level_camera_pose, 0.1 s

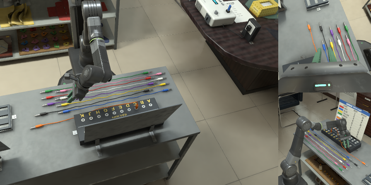R -226 1111 779, -53 85 -6, -13 0 99, 22. Base. Camera 1232, 9 79 60, 99 -12 0
R443778445447585494487500599022 B500500500

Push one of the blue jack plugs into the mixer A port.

R439784443439578485476500597022
